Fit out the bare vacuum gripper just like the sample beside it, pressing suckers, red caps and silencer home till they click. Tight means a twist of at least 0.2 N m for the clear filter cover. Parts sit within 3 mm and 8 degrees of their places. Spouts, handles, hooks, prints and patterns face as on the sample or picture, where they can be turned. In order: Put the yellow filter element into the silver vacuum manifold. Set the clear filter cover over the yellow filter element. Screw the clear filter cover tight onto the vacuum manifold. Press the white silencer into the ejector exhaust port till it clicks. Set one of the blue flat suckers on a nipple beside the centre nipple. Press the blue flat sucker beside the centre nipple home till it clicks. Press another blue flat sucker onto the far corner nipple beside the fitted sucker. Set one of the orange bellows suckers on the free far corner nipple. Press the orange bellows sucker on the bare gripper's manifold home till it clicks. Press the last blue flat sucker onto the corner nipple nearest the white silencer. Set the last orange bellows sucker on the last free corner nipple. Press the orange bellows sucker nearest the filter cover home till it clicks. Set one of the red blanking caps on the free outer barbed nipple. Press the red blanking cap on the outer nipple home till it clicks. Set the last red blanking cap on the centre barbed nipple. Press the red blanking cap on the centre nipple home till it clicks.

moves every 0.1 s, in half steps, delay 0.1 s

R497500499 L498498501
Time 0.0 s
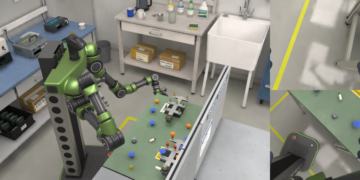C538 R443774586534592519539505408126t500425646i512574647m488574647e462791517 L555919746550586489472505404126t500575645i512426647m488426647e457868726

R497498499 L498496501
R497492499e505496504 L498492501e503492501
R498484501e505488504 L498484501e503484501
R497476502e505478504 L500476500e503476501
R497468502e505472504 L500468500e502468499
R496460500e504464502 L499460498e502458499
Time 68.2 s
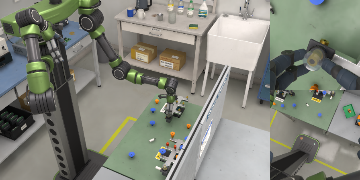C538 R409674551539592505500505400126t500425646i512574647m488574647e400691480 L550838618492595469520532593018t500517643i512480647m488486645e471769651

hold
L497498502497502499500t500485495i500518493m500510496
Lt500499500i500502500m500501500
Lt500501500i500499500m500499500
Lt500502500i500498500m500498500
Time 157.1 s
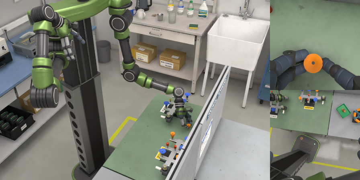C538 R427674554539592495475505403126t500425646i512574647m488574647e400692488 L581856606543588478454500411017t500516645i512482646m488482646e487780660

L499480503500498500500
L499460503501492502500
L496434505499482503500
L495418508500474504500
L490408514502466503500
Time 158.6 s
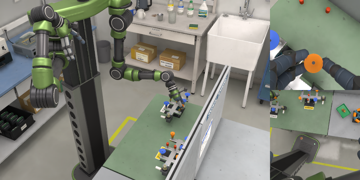C538 R427674554539592495475505403126t500425646i512574647m488574647e400692488 L569825624541591506511502401017t500517645i512482646m488482646e462780668

hold
hold
hold
hold
hold
L499506503
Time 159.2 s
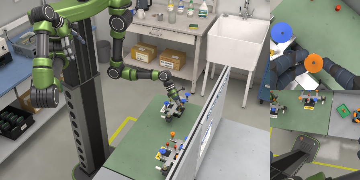C538 R427674554539592495475505403126t500425646i512574647m488574647e400692488 L567826626541591508515502401017t500517645i512482646m488482646e461780668

L499514503497500499500
L499520503
L499522503494500499500
L499522503497500499500
L499520503
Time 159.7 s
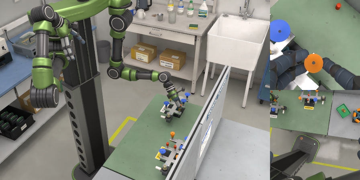C538 R427674554539592495475505403126t500425646i512574647m488574647e400692488 L567829626541591507515501401017t500517645i512482646m488482646e460780668

L499514503
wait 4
Lt500497499i500503499m500503499
Lt500499500i500501500m500501500
Lt500502500i500498500m500498500
Lt500503500i500497500m500497500
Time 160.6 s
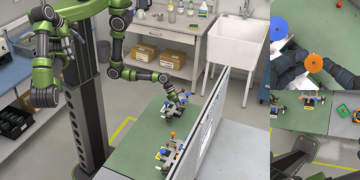C538 R427674554539592495475505403126t500425646i512574647m488574647e400692488 L567832627541591507515500401019t500518646i512482647m488482646e460780668

Lt500504500i500496500m500496500
Lt500507500i500494500m500494500
Li500496500m500496500
hold
hold
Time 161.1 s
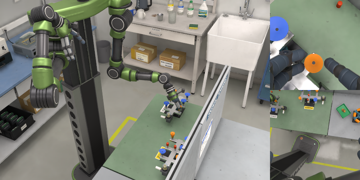C538 R427674554539592495475505403126t500425646i512574647m488574647e400692488 L567832627541591507515500401031t500524646i512476647m488476646e460780668

hold
L499494503
L500482504
L500474507
L499468513
L497472521
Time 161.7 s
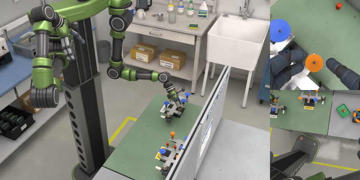C538 R427674554539592495475505403126t500425646i512574647m488574647e400692488 L567829627541591507515500401033t500526646i512476647m488476646e460780668

L496480528
L495490534
L497502533
L498512527
L499516517
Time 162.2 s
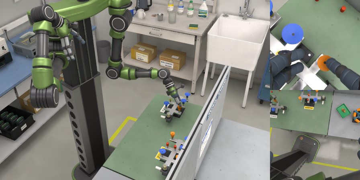C538 R427674554539592495475505403126t500425646i512574647m488574647e400692488 L567827633541591506515500401033t500526646i512476647m488476646e458779668

L502520511
L502524506
L502530506t500499500
L502532506
L503534508
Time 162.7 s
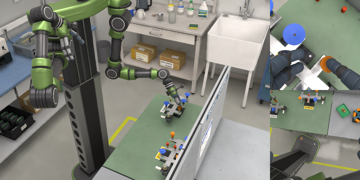C538 R426674554539592495475505403126t500425646i512574647m488574647e401692488 L567828633542590505515498401033t500526645i512476647m488476646e457779667

L503538508
L501538509t500500502
L501538509
Lt500501503
hold
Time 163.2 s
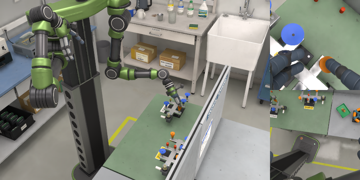C538 R426674554539592495475505403126t500425646i512574647m488574647e402692488 L567828633543590503515496401032t500525644i512476647m488476646e457779667

Lt500502504
hold
L502534511t500499502i500502500m500502500
L502518511t500497500i500505499m500504499
L506496510t500490497i500510497m500509498
L525472510509498506500t500483494i500514496m500513496
L550450511506498506500
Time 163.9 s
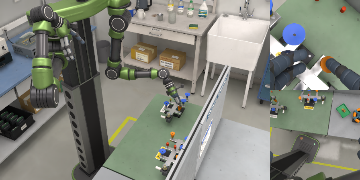C538 R427674554539592495475505403126t500425646i512574647m488574647e402692488 L568828634541591505515499401017t500518643i512484644m488483645e458780667

L586448512504498507500t500505503i500494502m500495502
L608466514503498508500
L628490516504496510500t500512505
L637510518504496510500
L637530518502496511500
